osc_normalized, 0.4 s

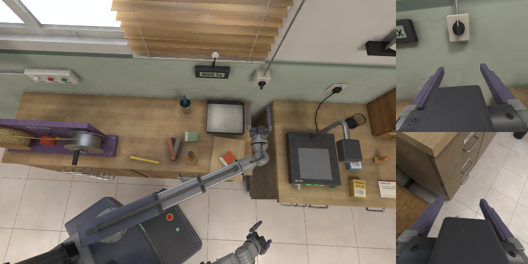R 607 -279 38, 63 -12 -77, -19 -98 0, 80. L 909 198 221, 61 79 0, 79 -61 0, 80. Camera 438 32 1175, 17 24 -96, 81 -58 0

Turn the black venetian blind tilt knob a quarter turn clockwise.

[-0.001, 0.002, 0.077, 0.000, 0.000, 0.000, -1.00, 0.003, -0.002, 0.080, 0.010, 0.000, -0.001, -1.00]
